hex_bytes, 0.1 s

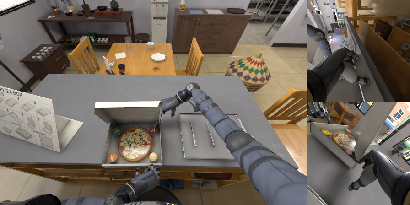R 56 609 401, -24 97 -5, -93 -25 -28, 59, tips 15 -12 123, 13 80 127, 6 44 74, -10 40 66, -21 39 59. L -23 644 136, 2 62 78, -100 1 2, 53, tips 22 3 124, 18 -87 126, 6 -43 74, -10 -40 66, -21 -39 59. Base. Camera 679, 0 77 64, 100 0 0

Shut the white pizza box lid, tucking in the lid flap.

79A8418257EF8197964A780080080080A80F7F980080080080080080080080080080080080080080080099E7ED7F77FD7EF7F77FC800800800800800800800800800800800800
